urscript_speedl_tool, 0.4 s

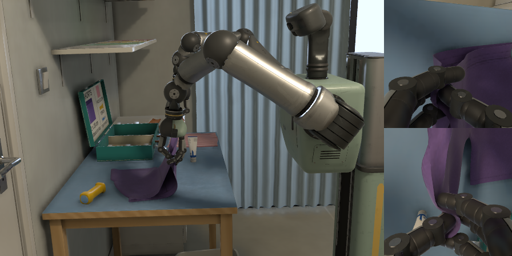R -71 348 1574, -12 99 0, -99 -12 -3, 0, tips 0 0 140, 23 -2 143, 0 14 148, -23 -8 139. L -84 435 1316, -10 100 -1, -100 -10 -2, 0, tips 0 -1 139, 23 8 139, 0 -15 149, -23 1 143. Base. Camera 1352, -1 24 97, 100 3 0

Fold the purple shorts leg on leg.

speedl(in_tool([0.000, -0.022, -0.005, 0.03, 0.00, 0.02]), a=5) # right
rq_move(255) # right
set_thumb([0.000, 0.000, 0.000]) # right
set_index([0.000, 0.000, 0.000]) # right
set_middle([0.000, 0.000, 0.000]) # right
set_ring([0.000, 0.000, 0.000]) # right
speedl(in_tool([0.000, -0.009, -0.004, 0.01, 0.00, 0.00]), a=5) # left
rq_move(255) # left
set_thumb([0.000, 0.000, 0.000]) # left
set_index([0.000, 0.000, 0.000]) # left
set_middle([0.000, 0.000, 0.000]) # left
set_ring([0.000, 0.000, 0.000]) # left
set_base([0.000, 0.000, 0.000])
